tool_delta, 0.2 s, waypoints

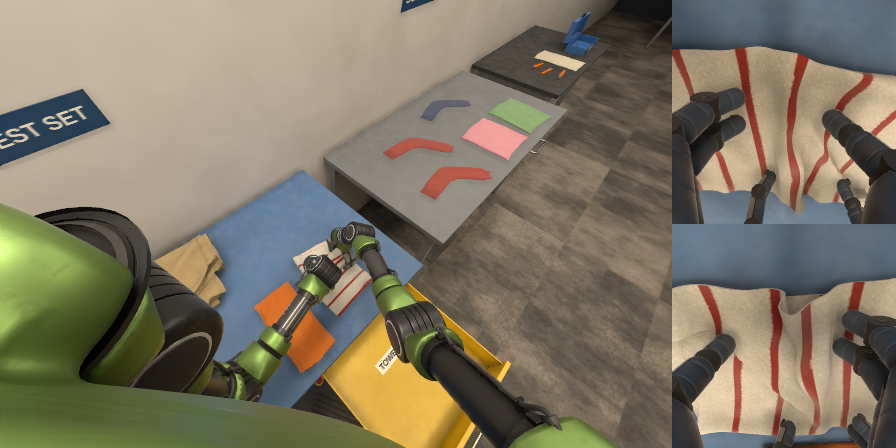R 11 894 466, -7 99 -7, 67 0 -74, 79, tips 0 -47 145, 12 52 147, -12 46 147. L -54 881 363, 10 99 5, -63 2 78, 60, tips 0 39 146, 12 -38 147, -12 -38 146. Base. Head 20 55. Camera 1713, 0 82 57, 100 0 0

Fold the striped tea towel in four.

R499502495500500500497t500501500i500497500m500499500 L500500500500500500501t500500500i500500500m500500500 B500500500
